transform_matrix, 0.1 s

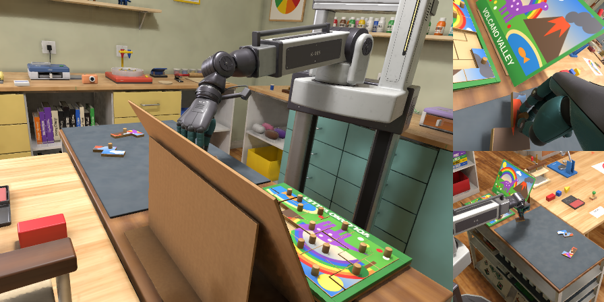R 655 -79 79, -1 0 -100, 96 29 -1, 4, tips 15 37 122, 24 58 122, 6 54 123, -9 29 73, -17 31 64. Base. Camera 1194 398 360, -76 -56 -34, -62 78 9
matrix: -0.289 0.957 -0.010 0.655 0.957 0.289 0.004 -0.079 0.007 -0.008 -1.000 0.079; gripper: 0.004; thumb: 0.015 0.037 0.122; index: 0.024 0.058 0.122; middle: 0.006 0.054 0.123; ring: -0.009 0.029 0.073; little: -0.017 0.031 0.064
base: 0.000 0.000 0.000

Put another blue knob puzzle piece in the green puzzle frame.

matrix: -0.127 0.992 -0.008 0.657 0.992 0.127 0.005 -0.053 0.006 -0.007 -1.000 0.080; gripper: 0.000; thumb: 0.016 0.041 0.120; index: 0.023 0.056 0.121; middle: 0.006 0.052 0.122; ring: -0.009 0.029 0.071; little: -0.017 0.031 0.066
